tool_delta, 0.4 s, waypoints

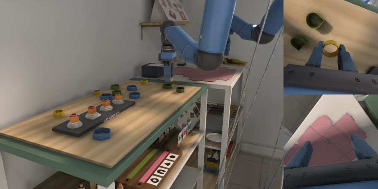R 458 183 1447, 0 100 0, -89 0 -45, 94. L 122 247 1124, 1 100 1, -36 1 -93, 37. Base. Camera 335, -1 28 96, 100 2 0

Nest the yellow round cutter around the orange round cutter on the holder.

R500500500 L447645499499500489495 B500500500
